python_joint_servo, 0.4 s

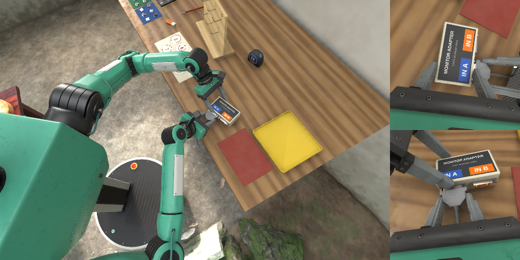R joints 58 -18 -89 86 -163 59 53, 428 403 23, 44 69 -57, 84 -55 0, 42. L joints -16 56 28 122 -105 83 -19, 458 468 46, 44 -29 -85, -55 -84 0, 69. Torso joints 543. Camera 515 57 765, -16 35 -92, 97 20 -10
right.servo_j([1.007, -0.310, -1.554, 1.494, -2.845, 1.034, 0.927])
right.gripper.move(0.042)
left.servo_j([-0.279, 0.970, 0.481, 2.125, -1.835, 1.444, -0.325])
left.gripper.move(0.069)
torso.move(0.543)

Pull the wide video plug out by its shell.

right.servo_j([1.003, -0.301, -1.555, 1.514, -2.850, 1.046, 0.931])
right.gripper.move(0.033)
left.servo_j([-0.278, 0.970, 0.482, 2.120, -1.834, 1.443, -0.329])
left.gripper.move(0.060)
